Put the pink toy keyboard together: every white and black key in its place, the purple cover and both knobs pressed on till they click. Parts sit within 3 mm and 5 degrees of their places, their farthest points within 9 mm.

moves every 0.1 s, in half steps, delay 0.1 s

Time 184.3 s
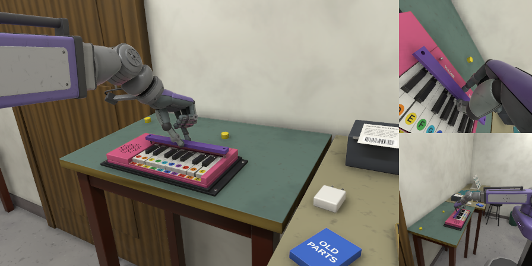C521 R489571421528594480554502584000t514534622i516565622m507533578r492530570l482531563e451519384

R502504499
R501504497
R502504499
R500504500
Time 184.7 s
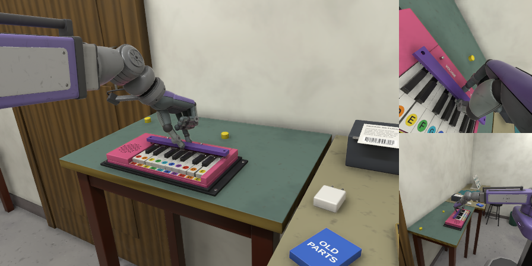C521 R489573421526594478555505584000t514534622i516565622m507533578r492530570l482530563e452519385

R499504498
hold
hold
R502498499
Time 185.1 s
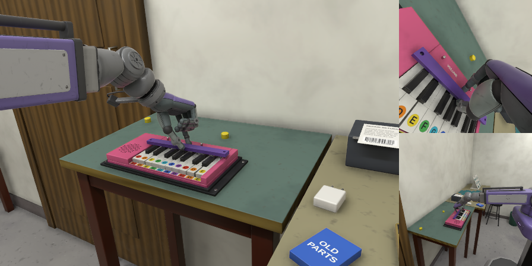C521 R489574421526594478555505584001t514533622i516564622m507533578r492530570l482530563e452520385

hold
hold
Rt500503500i500498500
Rt499500500i499500500r500499500
Rt500499500i500501500r500499500
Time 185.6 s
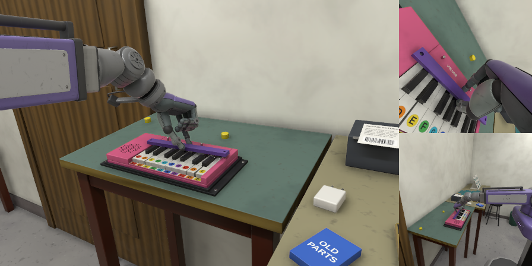C521 R489574421526594478555505584001t514533622i516565623m507533578r492530570l482530563e452520386

Rr500500499
Rt500499500i500501500r500501500
Rt500498500i500501500
Rt500496500i500504500
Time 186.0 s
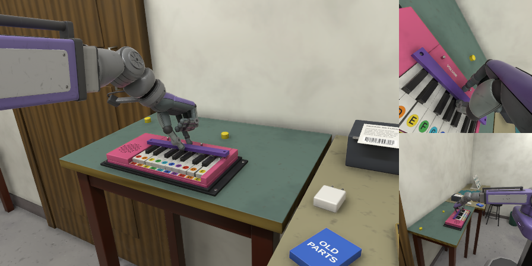C521 R489574421526594478555505584003t514532622i516566623m507533578r492530571l482530563e452520386

hold
Rt501495500m500501503r500500502l500500502
Rt501495500i500502500m500501505r499500504
Rm499502507r499500505l500501502
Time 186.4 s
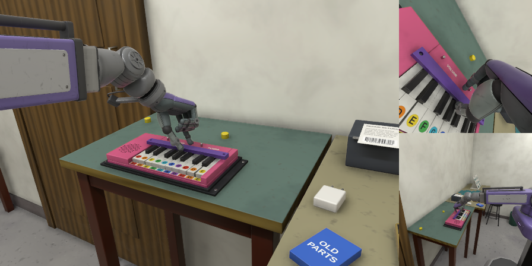C521 R489574421526594478555505584010t514527622i516570623m507534579r492531572l482530564e452520386

Rm499502506r499500504l500501502
Rm500501503r500500503l500502505
Ri499500500m500501502l500501505
R502494496513500517500
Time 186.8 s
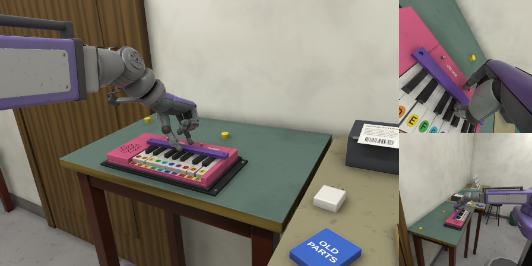C521 R489574421526594478555505584014t514524622i516571623m506536585r491531577l482532568e452520386

R506486491536498546500
R512478497544498550500
R515476509528500529500
R516484521
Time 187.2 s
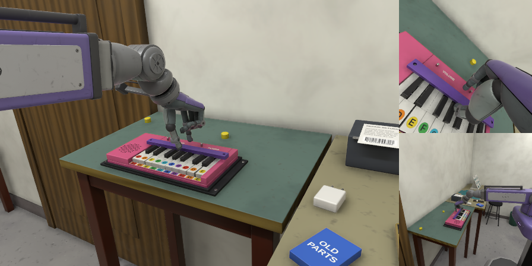C521 R490571422502600498553501585014t514524622i515571623m506536586r491531578l482532570e461518378

R515498524
R513508517
R508512509
R504516502
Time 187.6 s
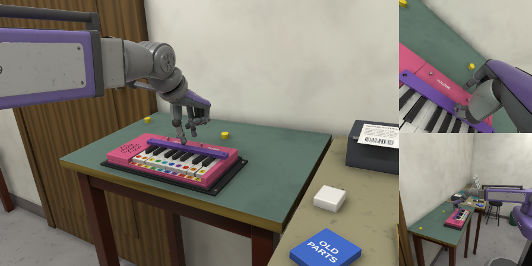C521 R492571426500600499553501585014t514524622i515571623m506536586r491531578l482532570e465517381

R500518500
R499520498
R500526500t501499500
R503532501
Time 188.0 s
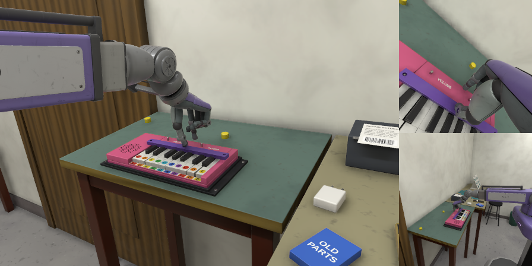C521 R492573426500600499553501584013t514525621i515571623m506536586r491531578l482532570e466519381

R503534501t502498501
R501534502t502498503
R502534503
Rt502497505
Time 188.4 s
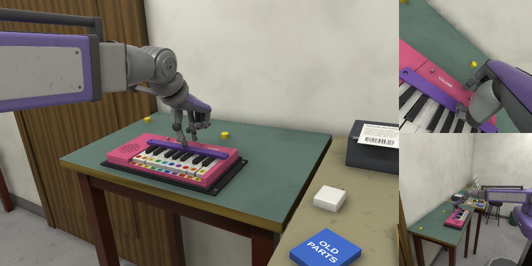C521 R492573426499600498553502584012t514526619i515571623m506536586r491531578l482532570e466519382

Rt502496505
Rt503496505
R501532502
R501520502t503495505
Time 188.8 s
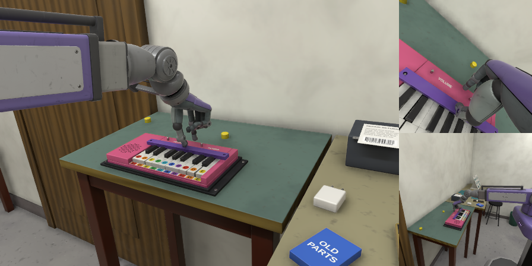C521 R492573426499600498553503584013t514526620i515571623m506536586r491531578l482532570e467519382

R501506502
R501492502t504495504
R500480500t504495502
R494472506
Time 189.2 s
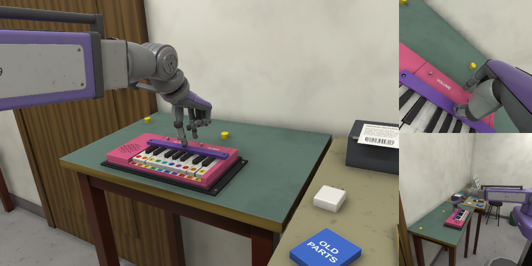C521 R493572427499600498553502585016t516522625i515571623m506536586r491531578l482532570e466518382

R487474520503502498500t498502498
R472480553502506499500t497503497
R458484586500508500500
R445490611500510500500
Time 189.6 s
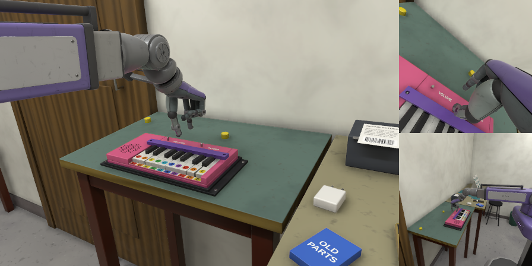C521 R489567434500600499556500583015t516523623i515571623m506536586r491531578l482532570e463515386

R437496621500510500500
R435498625502512499500
R436498623503512501500
R436500623503512501500
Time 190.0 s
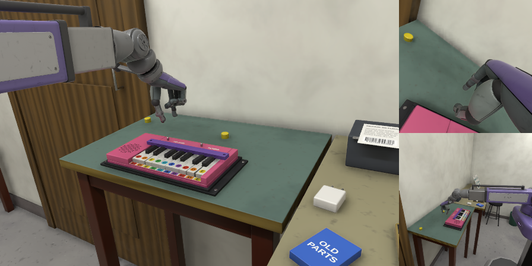C521 R476566459500600499562501578015t515524622i515571623m506536586r491531578l482532570e453514409

R436502623503510501500
R436510626500510500500
R436520623500512500500
R443536615502512499500
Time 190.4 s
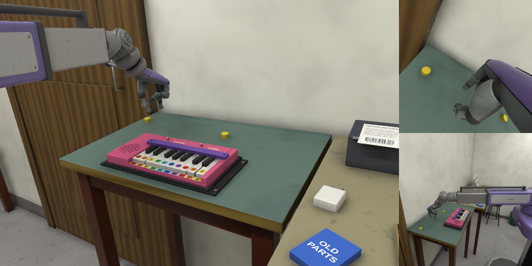C521 R462568484500600499568501573015t515524622i515571623m506536586r491531578l482532570e442515434

R448544602503510501500
R465538567
R480522536
R493506512502502499500
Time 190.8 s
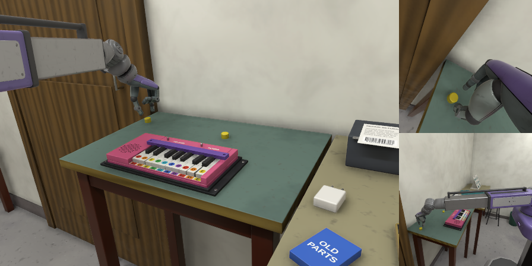C521 R453576503500600499572501569015t515524622i515571623m506536586r491531578l482532570e432522455

hold
hold
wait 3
R502496496
hold
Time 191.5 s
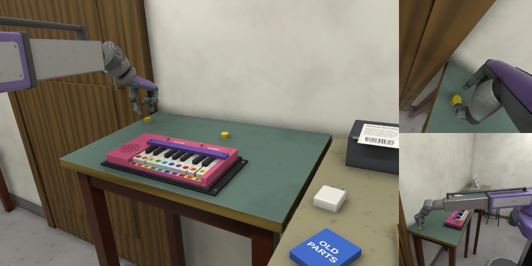C521 R452577504500600500573500569015t515524622i515571623m506536586r491531578l482532570e431523457

hold
hold
R503512493
R505526492501498502500
R503530493
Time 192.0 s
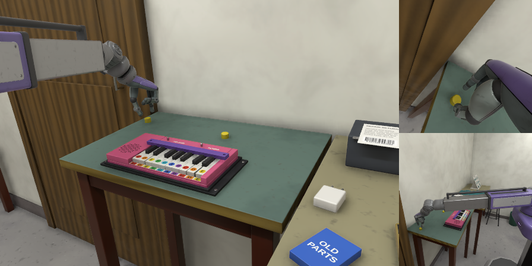C521 R453577504500600500573500569015t515524622i515571623m506536586r491531578l482532570e431524457

R502522496
R501512497
hold
hold
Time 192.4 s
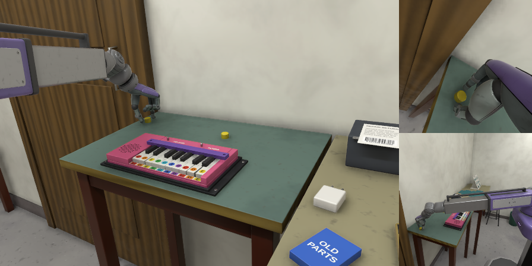C521 R453583503500600500572500569015t515524622i515571623m506536586r491531578l482532570e432528456

hold
Rt500503500i501494500
Rt500507500i501492499
Rt500505500
Rt500505500
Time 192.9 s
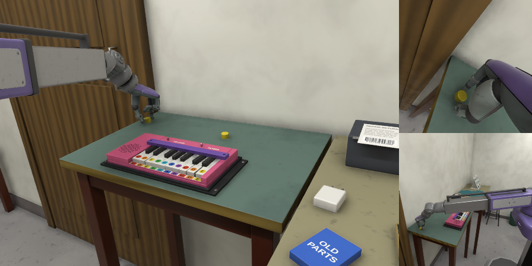C521 R453583503500600500572500569008t515528622i516565623m506536586r491531578l482532570e431528456

Rt500504500i499500500
Rt500504499i500501500r500500499
Rt500504498i500498500m500498496r500499496l501500497
Rt501505498i501495499l501499496
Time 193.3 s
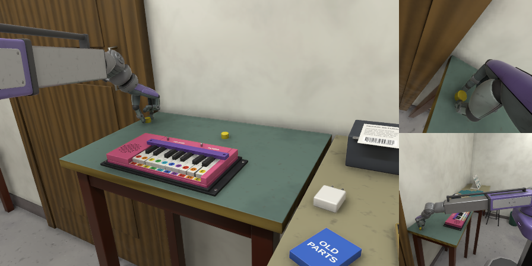C521 R453583503500600500572500569005t515531622i515565623m506536586r491531578l482532570e431528456

Ri501494499m500498496r500499496
Rm500498496r500499496l501499496
Rt500504499m500498496r500499496
Rm500499496r500499496l501500497
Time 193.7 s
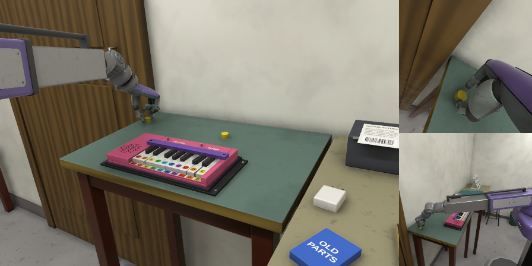C521 R453583503500600500572500569003t515531621i516564622m506534581r492530573l483531565e431528456

Rr500500496
R501496497
R501488497m500500498r500500497
R501478494
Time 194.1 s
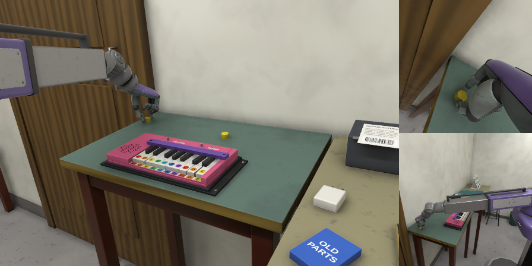C521 R453583503500600500572500569003t515531621i516564622m506533578r492529570l483531562e431528456

R506456484500492500500
R514436465500482500500
R525428435500464500500
R535440406500448500500
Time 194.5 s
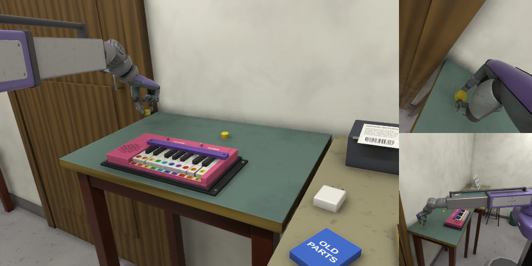C521 R455573499500600500566500575003t515531621i516564622m506533577r492529570l483531562e433522452

R545460384501434502500
R547482376501428502500
R548494375501426502500
R548496375500426500500
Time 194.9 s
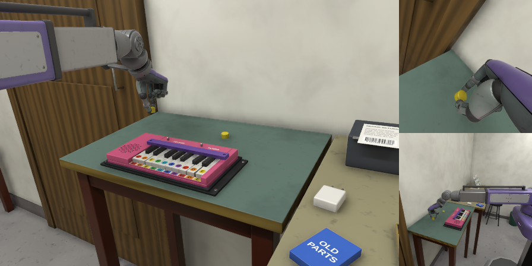C521 R463567476500600500526500597003t515531621i516564622m506533577r492529570l483531562e449515428

R548498375498428501500
R547500376498428501500
R545508384499432503500
R538514400499440503500
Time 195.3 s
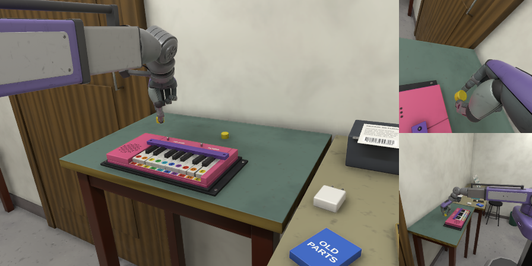C521 R473567451500600500476500597003t515531621i516564622m506533577r492529570l483531562e467514406

R525518432498458501500
R515516460498476501500
R506510484
hold
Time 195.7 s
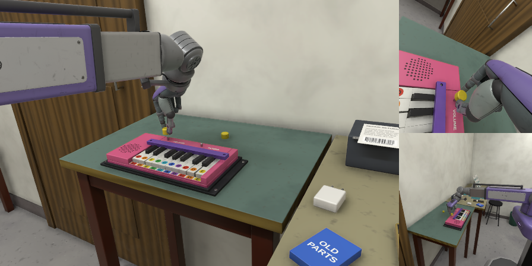C521 R477570439500600501452499588003t515531621i516564622m506533577r492529570l483531562e478517396

hold
hold
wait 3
R499500498
Rt501503499
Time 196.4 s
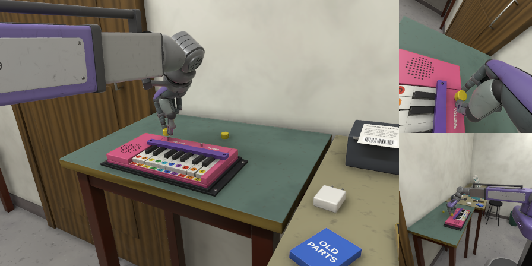C521 R478570439499600500452500588003t515531621i516564622m506533577r492529570l483531562e479517396

hold
R500498500
hold
R499500498498500501500
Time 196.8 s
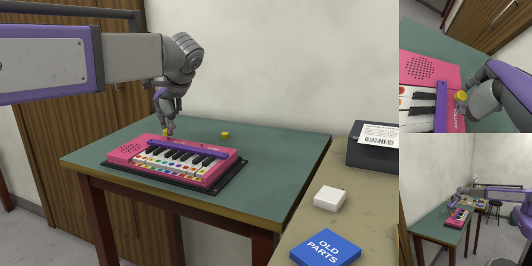C521 R477570439499600500452500588003t515530622i516563622m506533577r492529570l483531562e479517396

R501504497
R502508499
R502508499
R499506498501500502500
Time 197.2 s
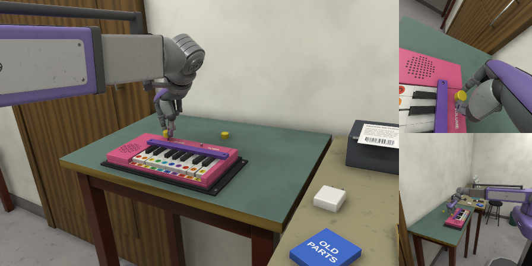C521 R478572439499600499452500588003t515530622i516563622m506533577r492529570l483531562e479518397

R499506498
R501506497
R501506497
hold
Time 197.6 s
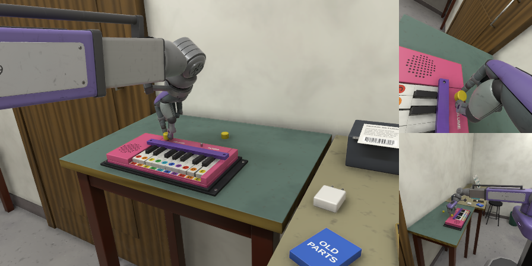C521 R477573439498600500452499588003t515530621i516563622m506533577r492529570l483531562e480520397

R500500500
hold
hold
hold
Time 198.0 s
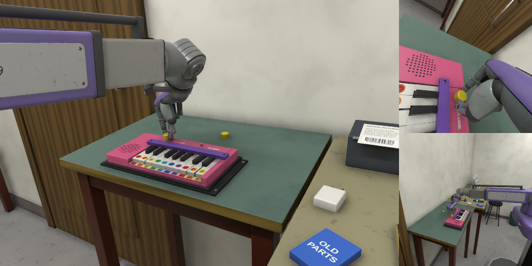C521 R477573439498600500452499588003t515530622i516563622m506533577r492529570l483531562e480520397

Rt500502500i500498500r500500499
Rt500501500i500501500r500500501l499500500
Rt500499500r499500500l499500500
Ri500501500r500500499l501500500
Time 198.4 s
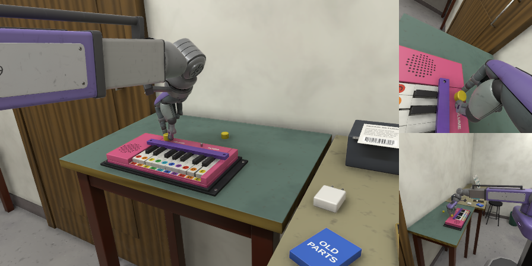C521 R477573439498600500452499588004t515530622i516564623m506533577r492529570l482531562e480520397

Rt500499500i500501500r500500499l501500500
Rt500498500i500502500
Rt500497500i500502500
Rt500496500i500503500m500501503r500501502l500500502
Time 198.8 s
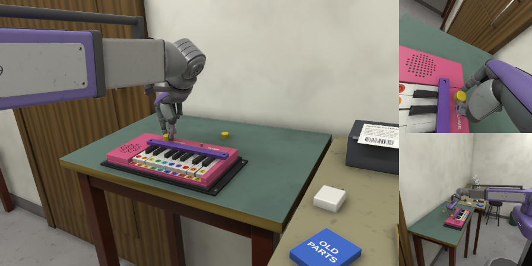C521 R477573439498600500452499588006t515528622i516566623m506533577r492529570l483531561e480520397

Ri499503500m500502506r500501503
Ri499504500m500502508l500500502
R501490497t500499500r500501503l500500502
R499476498501500497500m500501503r500501503l500501502
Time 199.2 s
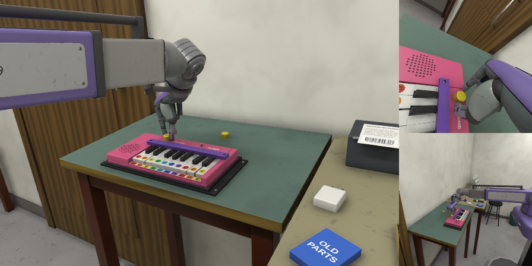C521 R477573439498600500452499588012t515525622i515569623m506535583r492530573l482531563e480520397

R497470502500500496500i500501500m500501502r499501505l500502507
R490476511m500501502
R487488517
R485498521
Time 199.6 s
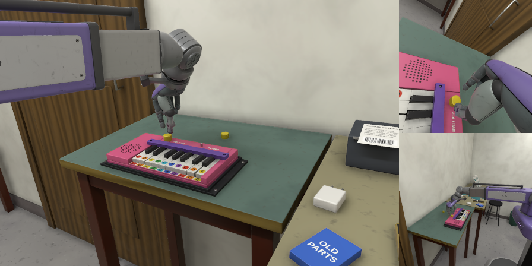C521 R476569441500600499452501588014t515524622i515570623m506536586r491531578l482532569e478516398

R487506517
R492512510
R498516501
R502518499
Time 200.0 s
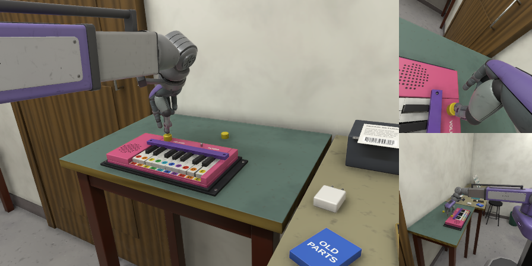C521 R474571444500600499452501588014t515524622i515571623m506536587r491531579l482532570e476517401

R502518499
R500526500
R500530500
R500532500t500499502
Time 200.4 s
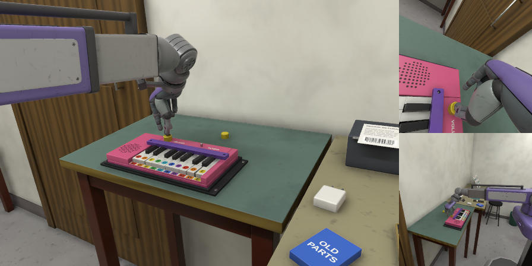C521 R474572444501600499452502588013t515525620i515571623m506536587r491531579l482532570e476519401

R501532502t500498503
hold
R499532503t501497504
Rt501496504
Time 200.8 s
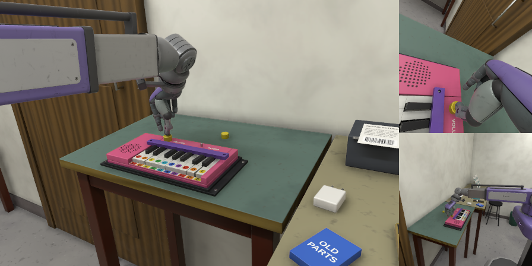C521 R474572443501600498452503588013t515526620i515571623m506536587r491531579l482532570e476519402

Rt501496505
hold
hold
R501520502t501495504
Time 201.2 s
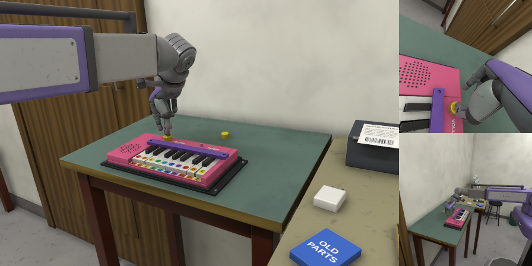C521 R474572443502600497452503588013t515526621i515571623m506536587r491531579l482532570e476518402

R501506502
R501490502t501494503
R502478499
R510472501506502501500t500498500
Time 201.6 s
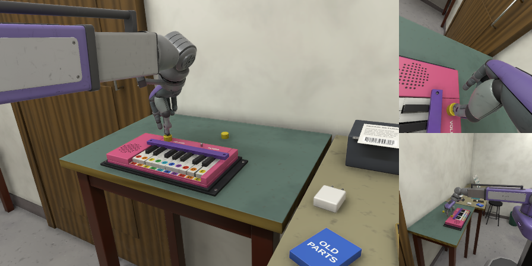C521 R474570444501600498452502588017t515522625i515571623m506536587r491531579l482532570e476517402

R525476506503508501500t500502498
R560484516503522501500t500503497
R593490526501534502500
R619506534500544500500t499501499
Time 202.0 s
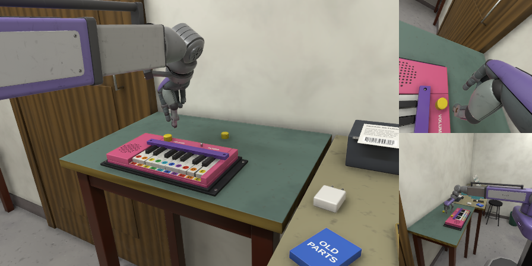C521 R482566447500600500461500592015t516523623i515571623m506536587r491531579l482532570e480514402

R631524538500548500500
R626540538502546499500
R614546534501542497500
R579538523501530497500
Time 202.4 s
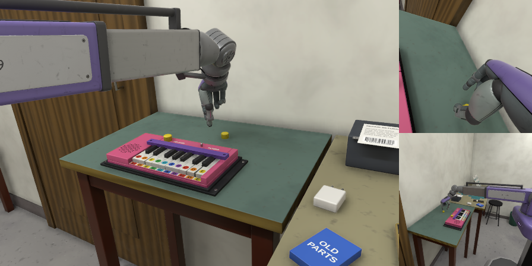C521 R507572454499600500491500600015t515524622i515571623m506536587r491531579l482532570e496518407

R545522512501518497500
R517510504
hold
hold
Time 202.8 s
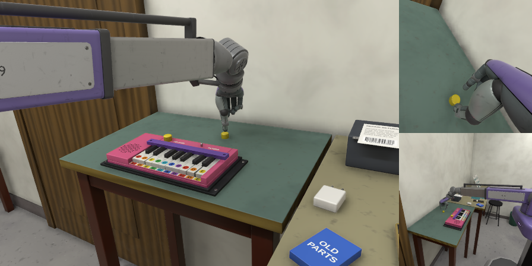C521 R516576457500600500503500600015t515524622i515571623m506536587r491531579l482532570e503523411

hold
R500514496
R500528496
R500530496
R499522498
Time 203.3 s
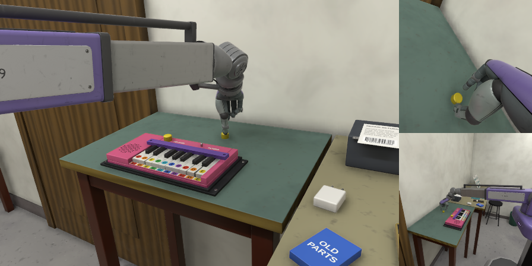C521 R516579457500600500503500600015t515524622i515571623m506536587r491531579l482532570e502525410

R499512498
R499504498
hold
hold
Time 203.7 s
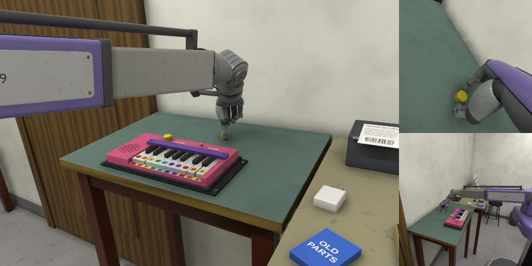C521 R516583457500600500503500600015t515524622i515571623m506536587r491531579l482532570e502528410

Rt500504500i500499500
Rt500505500i500496500
Rt500505500i500492500
Rt500505500i500495500
Rt500504500i500497500
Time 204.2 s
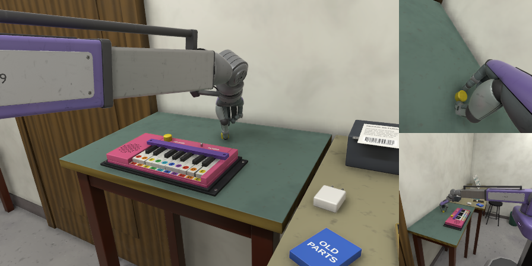C521 R516583457500600500503500600007t515528622i515565623m506536587r491531579l482532570e502528410

Rt500504500i500497500
Rt501503499i501496500m500500499r500500498
Rt501504498i501494499m500498496r501499496l501499497
Rt501506498i501493499l501499496
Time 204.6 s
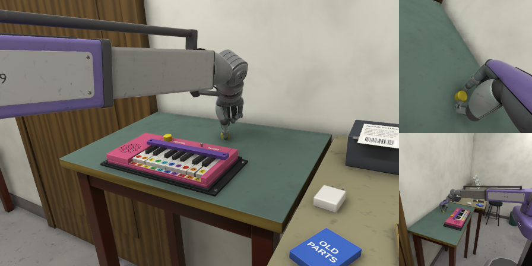C521 R516583457500600500503500600005t515530622i516564622m506536586r491531578l482532570e502528410

Rm500498496r500499496
Rm500498496r500499496l501499497
Rm500498496r500499496l501500497
hold
